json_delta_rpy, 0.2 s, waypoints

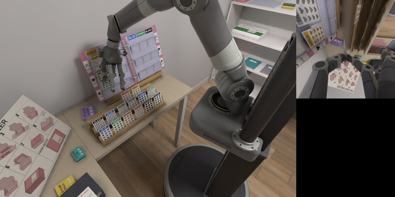R 631 183 1021, 14 35 -92, -98 20 -7, 0, tips 0 -12 176, 30 106 171, 0 8 178, -30 105 171. Base. Camera 7 639 1558, 44 -58 -68, -81 -59 -3

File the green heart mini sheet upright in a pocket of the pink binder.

{"arm": {"position": {"x": -1.5, "y": -52.4, "z": 7.9}, "rotation": {"roll": -0.2, "pitch": -0.5, "yaw": 0.5}, "thumb": {"thumb_x": 0.0, "thumb_y": 3.8, "thumb_z": -1.4}, "index": {"index_x": 0.0, "index_y": -0.1, "index_z": 0.1}, "middle": {"middle_x": 0.0, "middle_y": -6.7, "middle_z": -2.5}, "ring": {"ring_x": 0.0, "ring_y": 0.1, "ring_z": -0.1}}, "base": {"forward": 0.1, "left": 0.0, "turn_left": 0.0}}
